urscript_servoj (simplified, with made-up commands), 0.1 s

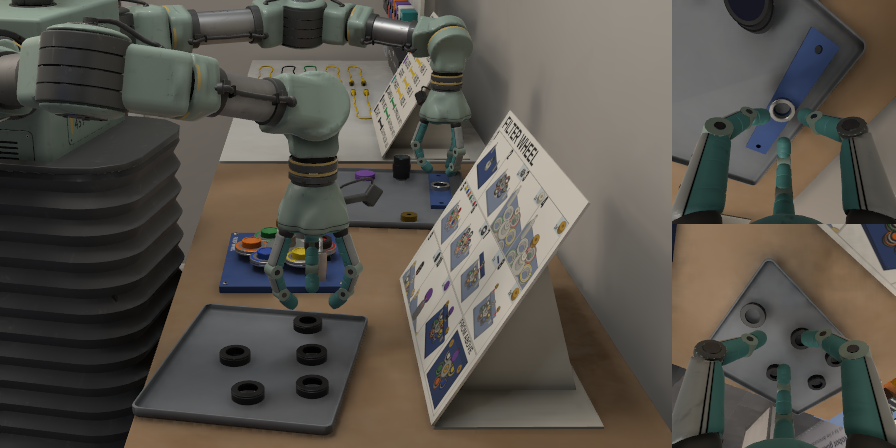R joints 108 44 -117 98 -105 88 -81, 515 -269 79, 0 0 -100, 24 -97 0, 46, tips 0 -31 147, 27 16 146, -27 15 147. L joints 93 40 -103 49 -112 100 44, 622 422 58, 0 0 -100, 40 92 0, 37, tips 0 27 147, 23 -13 146, -22 -13 146. Torso joints 338. Base. Camera 753 -1381 573, -17 93 -33, 98 19 1
right: servoj([1.8884, 0.7753, -2.0435, 1.7069, -1.8280, 1.5444, -1.4140])
right: rq_move(172)
right: set_thumb([0.000, -0.031, 0.147])
right: set_index([0.027, 0.016, 0.146])
right: set_middle([-0.027, 0.015, 0.147])
left: servoj([1.6317, 0.7063, -1.7952, 0.8601, -1.9533, 1.7475, 0.7614])
left: rq_move(189)
left: set_thumb([0.000, 0.027, 0.147])
left: set_index([0.023, -0.013, 0.146])
left: set_middle([-0.022, -0.013, 0.146])
set_torso([0.338])
set_base([0.000, 0.000, 0.0000])

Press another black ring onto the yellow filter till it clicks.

right: servoj([1.8674, 0.8198, -2.0666, 1.6575, -1.8365, 1.5237, -1.4949])
right: rq_move(171)
right: set_index([0.026, 0.015, 0.146])
left: servoj([1.6315, 0.7055, -1.7955, 0.8587, -1.9534, 1.7476, 0.7607])
left: set_index([0.022, -0.014, 0.146])
